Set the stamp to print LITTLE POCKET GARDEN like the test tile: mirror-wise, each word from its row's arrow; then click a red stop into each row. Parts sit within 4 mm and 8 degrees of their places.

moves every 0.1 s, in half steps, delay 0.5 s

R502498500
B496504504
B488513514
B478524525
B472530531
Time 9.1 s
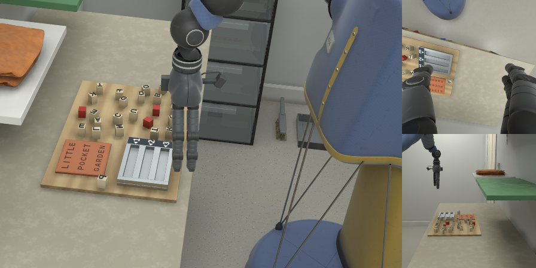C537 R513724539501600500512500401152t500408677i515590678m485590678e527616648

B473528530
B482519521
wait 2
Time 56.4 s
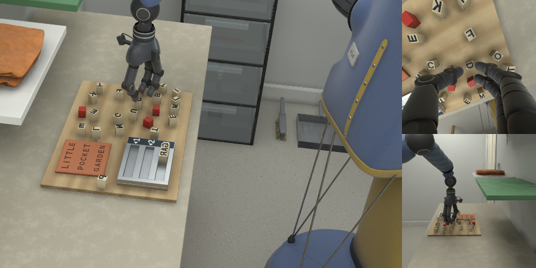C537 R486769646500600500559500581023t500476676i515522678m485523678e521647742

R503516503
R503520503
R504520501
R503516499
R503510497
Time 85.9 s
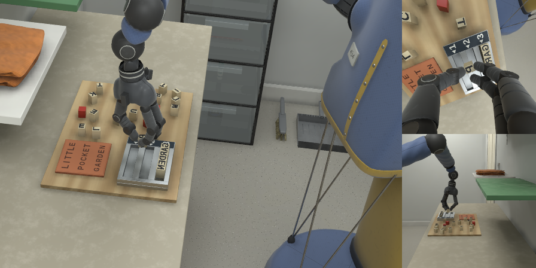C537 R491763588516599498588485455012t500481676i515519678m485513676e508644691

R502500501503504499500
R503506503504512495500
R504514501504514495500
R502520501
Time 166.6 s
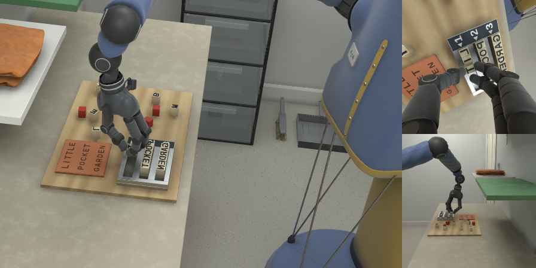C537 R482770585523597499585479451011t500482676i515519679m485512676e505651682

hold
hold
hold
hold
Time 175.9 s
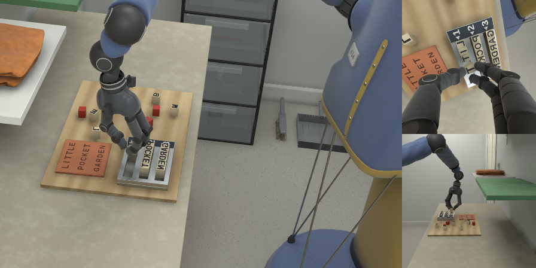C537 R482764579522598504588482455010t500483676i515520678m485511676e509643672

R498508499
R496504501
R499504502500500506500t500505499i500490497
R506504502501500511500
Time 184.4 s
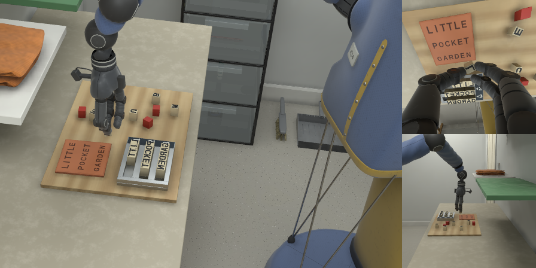C537 R469762595509600499532498595012t500483675i515521678m485514676e509641690

R524498462514596494500e486540471
R525502462514596494500e489534469
R524504463514588494500e502498465
R520504469513576493500e514464460
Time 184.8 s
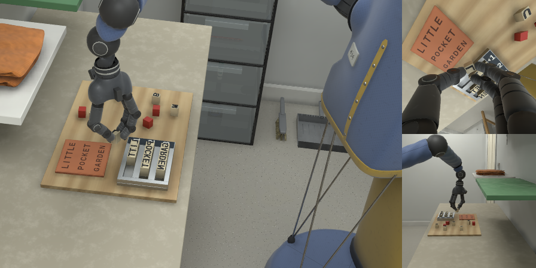C537 R474762587513599499586489550012t500483675i515521678m485514676e506648686

R515500478509556497500e516458467
R510500486505536497500e513470479
R506500494503516499500
hold
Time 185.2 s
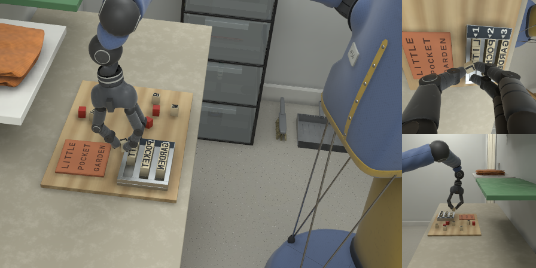C537 R479763579517599499597483482012t500483676i515520678m485514676e504655681

R501498498
hold
hold
hold
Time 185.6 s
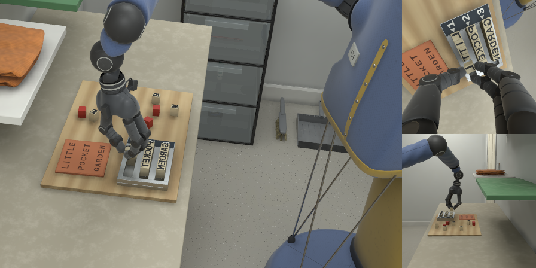C537 R482764575520598499583483448012t500483676i515520678m485514676e507647675

R504502499501506498500
R504510501501510498500
R504518501
R503522499
R503520499
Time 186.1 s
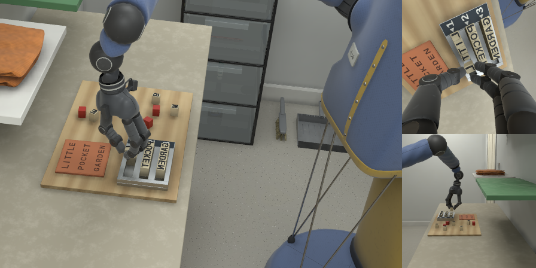C537 R481764575520598499583483448012t500483676i515520678m485514676e507647674

R503516499
R498510499i500490496
R496504501
R499502502501500504500
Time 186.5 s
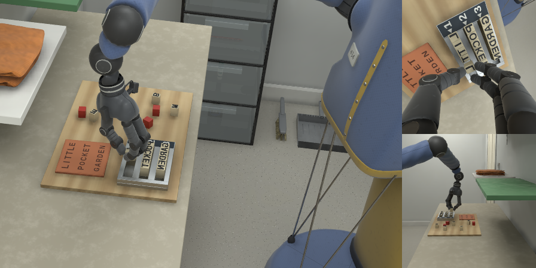C537 R482766575520598498581482444012t500483676i515520678m485514676e506649675

R508504502501500511500
R510504501500500513500
R508502500501500511500
R506500500500500506500
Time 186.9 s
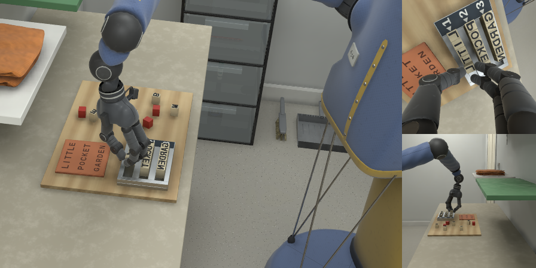C537 R482770575521598498581482444012t500483676i515520678m485514676e505652675

hold
hold
hold
hold
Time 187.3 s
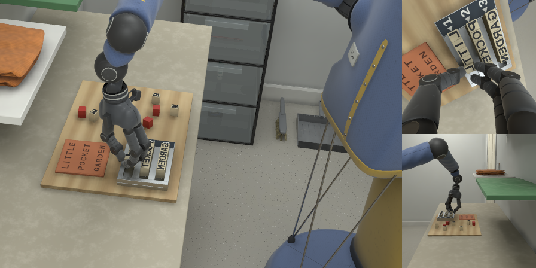C537 R482771576515599498582487444012t500482676i515520678m485514676e505651676

hold
hold
hold
hold
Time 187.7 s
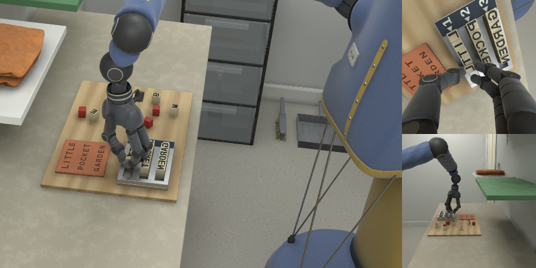C537 R482772576512599498582489444012t500482676i515520678m485514676e505651677

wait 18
Ri500491497
Rt500503499i500496499
Rt500499500i500501500
Rt500498500i500502500m500502500
Rt500497500i500503500m500503500
Rt500497500i500503500m500503500
hold
Ri500503500
hold
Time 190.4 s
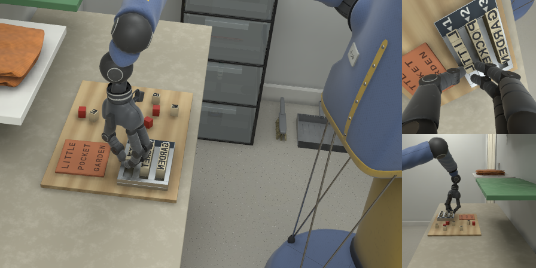C537 R482772576512599498582489444013t500482676i515521678m485514676e505651677

R503490499i500503501
R503476499i500503501
R501466504499498502500
R496464511499492502500t500498500i500499500m500502501
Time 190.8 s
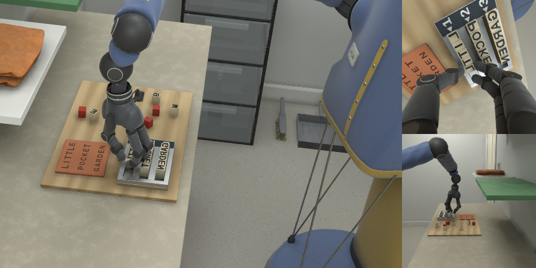C537 R482772576512599498582489444018t500478677i515522677m485517676e505651677

R486472533499476504500i500498500m500503501e511470518
R471486558498458506500m500504502e513468533
R457496585496438507500e513470554
R446498607495422509500m500502501e514470569
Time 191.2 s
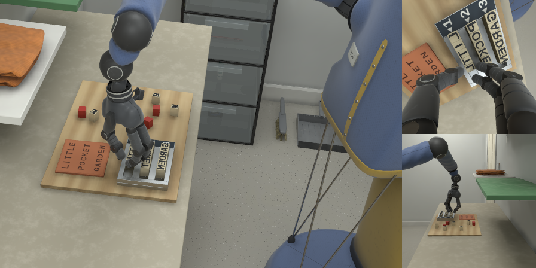C537 R482770576513599498582489444020t500478677i515524678m485518676e506650677

R441498616496414511500e519466573
R442502618498412512500m500501500e521468567
R444508612501414511500e515486567
R448514605501420509500e499522577
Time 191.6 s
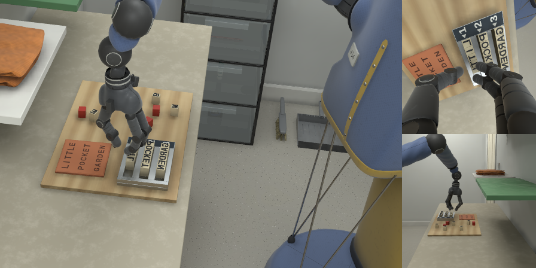C537 R479765583510600499591491459023t500476677i515523678m485520677e508643682

R456518589501434509500e491546577
R470516564502454507500e492540554
R485508533503472505500e493528529
R497500510e493518508
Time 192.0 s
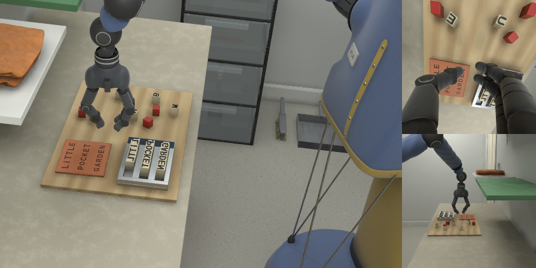C537 R466765607503600499598497518023t500476677i515523678m485522678e512636698

hold
hold
R503496499500500500500
hold
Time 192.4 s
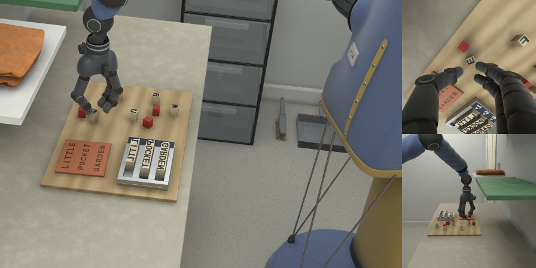C537 R456769626498600499579502562024t500476677i515523678m485522678e512641713

R503500499
R503506499
R503514499500498500500
R503520499
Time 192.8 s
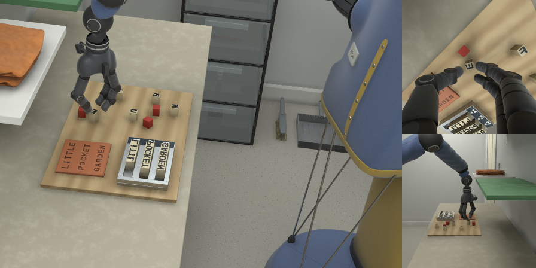C537 R456770628497600500575502566024t500476677i515523678m485522678e512643715

R504520499
R504516499
R503510499
R503504499
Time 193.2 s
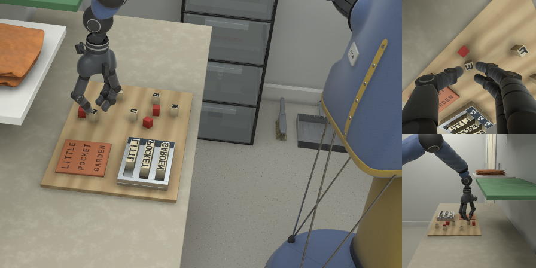C537 R456770628497600500575502566024t500476677i515523678m485522678e512643715

hold
hold
hold
hold
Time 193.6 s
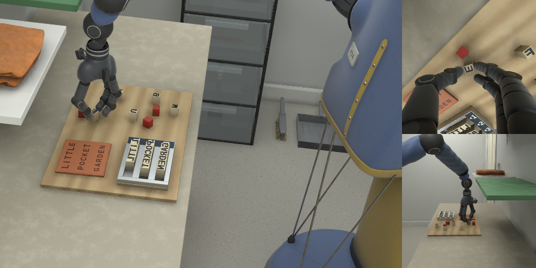C537 R456775628497600500575502566024t500476677i515523678m485522678e511646715

Rt500505500i500496500m500495500
hold
Rt500505500i500495500
Rt500501500i500499500m500499500
Rt500503498i500497499m500498499
Rt500506497i500495498m500496498
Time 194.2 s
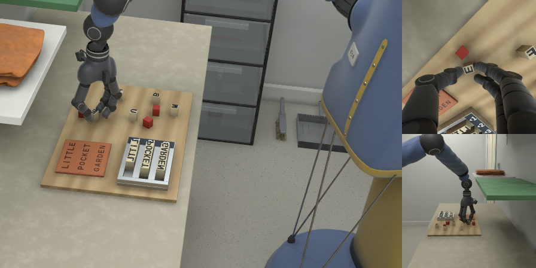C537 R456776628497600500575502566024t500476677i515523678m485522678e511646715

R503496499t500507497
R503492499501498498500i500494498m500496499
R506488495501490498500i500493498m500498500
R514486488502476501500t500505499
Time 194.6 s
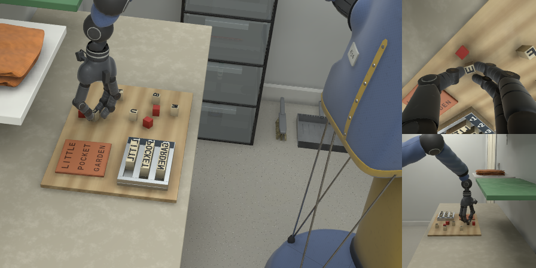C537 R456776628497600500575502566016t500480677i515520678m485518678e511646715

R523488480502458501500
R532494472500440500500m500499500e499500491
R537502468500428500500t500505498i500491497e494512494
R537506470500428500500
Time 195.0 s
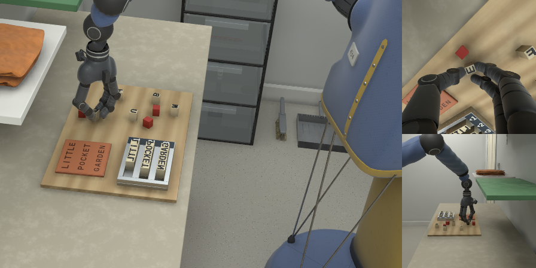C537 R456775628498600500574502567012t500483675i515520678m485514676e511646715

R530506472500440500500
R523504480500458500500
R514500488500474500500
hold
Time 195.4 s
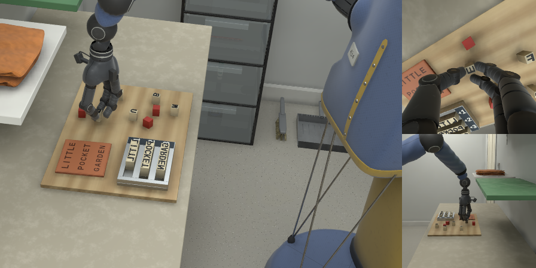C537 R460774624498600500552501585011t500483676i515520678m485513676e511644713

R503498499
hold
hold
hold
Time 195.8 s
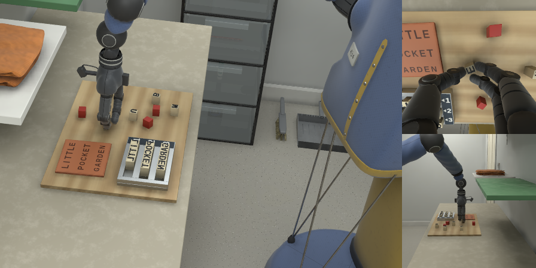C537 R466775619498600499511502599011t500483676i515520678m485512676e511643710

hold
R503496497
hold
hold
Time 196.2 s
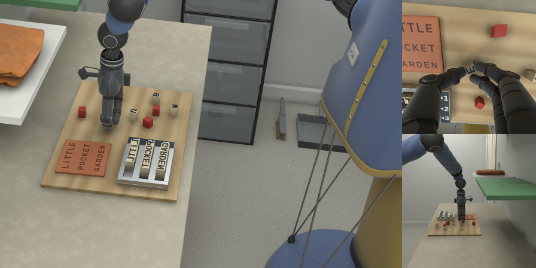C537 R467776618498600498506502600011t500483676i515520678m485512676e511643710

hold
Rt500503499i500494498
Rt500501500i500499500
Rt500499500i500501500m500501500
Rt500497500i500503500m500503500
Rt500496500i500503500m500505500
Ri500503500
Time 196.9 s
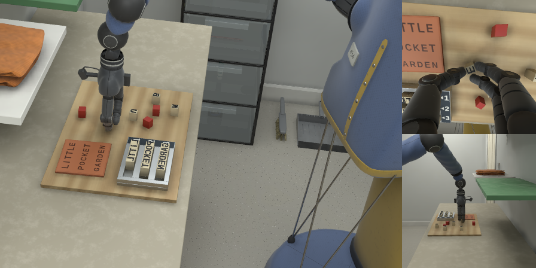C537 R467775618498600498506502600011t500483676i515520678m485512676e511643710

Rt500497500i500501500m500505501
Ri500499499m500505501
R503492499t500498500m500505501
R503480499i500499500
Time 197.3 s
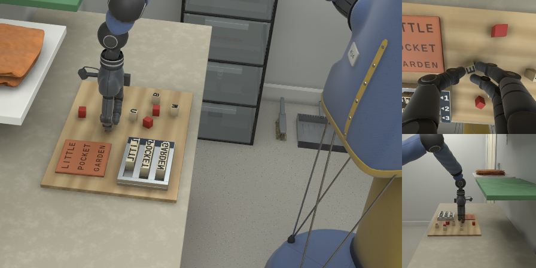C537 R467775618498600498506502600015t500481676i515523678m485514676e511643710

R503470499500502500500m500502501
R503466499500506500500
R501470498500518500500
R501482498500538500500
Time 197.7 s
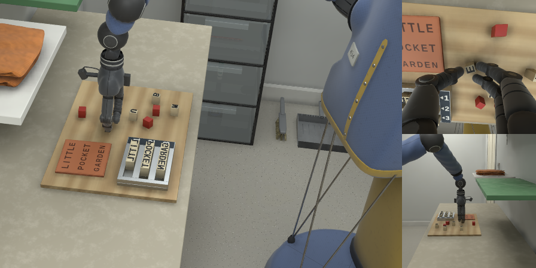C537 R467775618498600498506502600022t500477676i515524678m485519677e511643710

R498494499499558497500e493518502
R498500499499578497500
R499498497499592497500
R498498499498596499500
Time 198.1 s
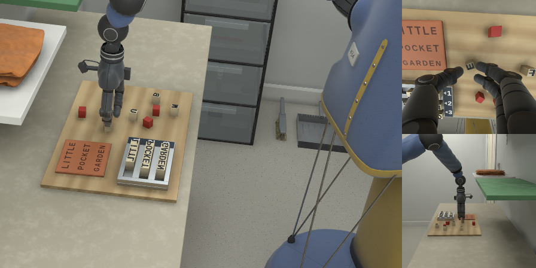C537 R467770618498600498510502599024t500476676i515523678m485522678e512641711

R498498499498598499500e488530505
R498496499501598498500
R499496497501598498500
R497498497498596499500
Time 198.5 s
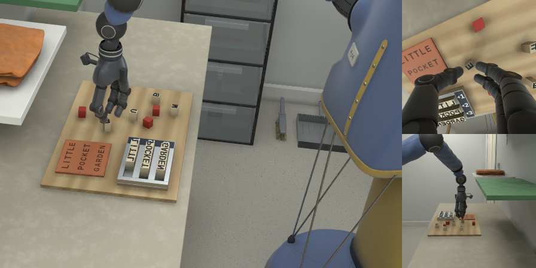C537 R466769618499600498554502584024t500476676i515523678m485522678e511643712

R498498499498596499500e492528506
R497498501501598498500
R498496499501598498500
R499498497500598500500e491526501
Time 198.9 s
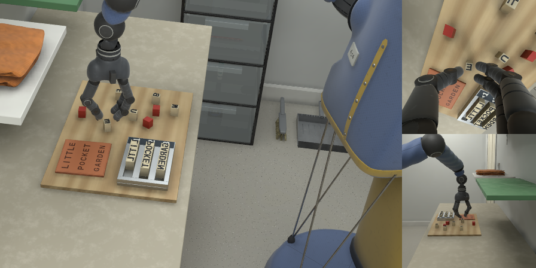C537 R465769618499600499596501527024t500476676i515523678m485522678e509649714

R498498499500598500500
R496496499500598500500
R498498499500594500500e495514496
R499498497500584500500e505476489
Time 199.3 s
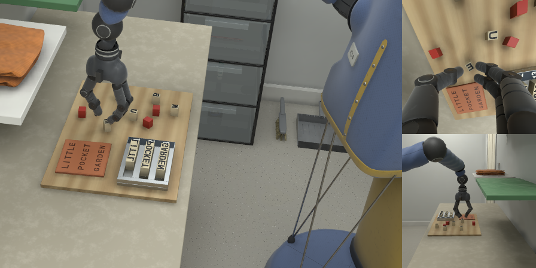C537 R464769618500600499591500457024t500476676i515523678m485522678e508654715

R499496497500568500500e512452483
R501496498500548500500e512454483
R503496499500528500500e508470488
R502496501500512500500
